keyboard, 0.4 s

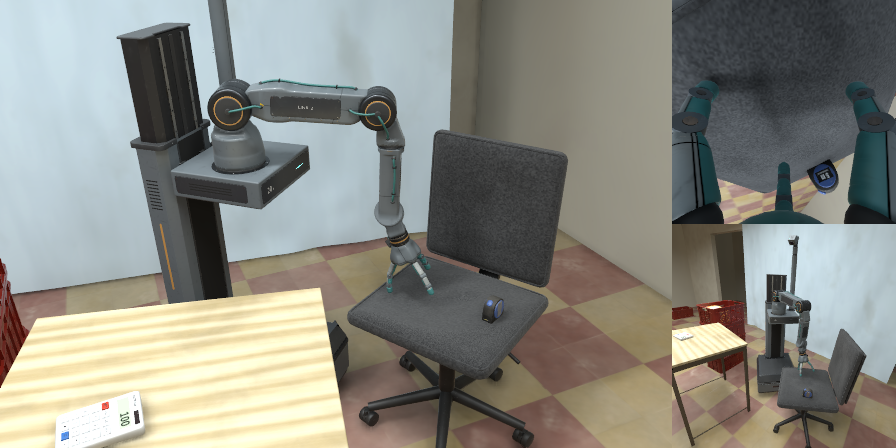R 192 1045 1617, 31 95 -2, 95 -31 -6, 142, tips 0 -84 145, 71 41 147, -71 41 147. Camera 1549, -2 46 89, 100 5 0

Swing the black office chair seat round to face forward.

> d25 w53 q5 thumb 0 2 1
